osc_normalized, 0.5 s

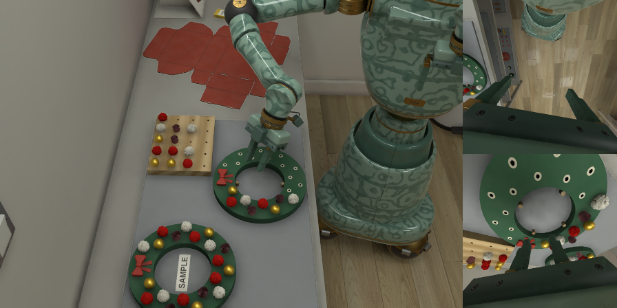R 518 -397 95, 36 -23 -91, 55 84 1, 37. L 348 28 311, 0 0 -100, 0 100 0, 110. Base. Camera 1392 -209 1105, -65 -19 -74, -28 96 0

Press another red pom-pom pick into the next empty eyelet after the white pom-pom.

[-0.303, -0.694, 0.003, -0.008, 0.009, 0.056, 0.33, 0.000, 0.000, 0.000, 0.000, 0.000, 0.000, -1.00, 0.000, 0.000, 0.000]
